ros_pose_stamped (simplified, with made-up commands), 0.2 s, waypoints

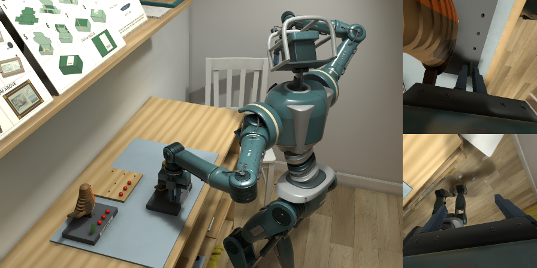R 287 -301 1187, 0 0 -100, 0 -100 0, 110. L 191 499 912, 0 0 -100, -91 -42 0, 13. Base. Camera -721 1365 1979, 57 -63 -53, -73 -68 2
right_pose: {position: {x: 0.2872, y: -0.3015, z: 1.1875}, orientation: {x: 1.000, y: 0.000, z: 0.000, w: 0.000}}
right_gripper: {position: 0.1100}
left_pose: {position: {x: 0.1905, y: 0.4993, z: 0.9118}, orientation: {x: 0.843, y: -0.537, z: 0.000, w: 0.001}}
left_gripper: {position: 0.0129}
base: {forward: 0.0000, left: 0.0000, turn_left: 0.000}

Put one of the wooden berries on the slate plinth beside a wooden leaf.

right_pose: {position: {x: 0.2871, y: -0.3018, z: 1.1872}, orientation: {x: 1.000, y: 0.000, z: 0.000, w: 0.000}}
left_pose: {position: {x: 0.1905, y: 0.4989, z: 0.9123}, orientation: {x: 0.843, y: -0.537, z: 0.000, w: 0.000}}
base: {forward: -0.0001, left: 0.0000, turn_left: 0.000}
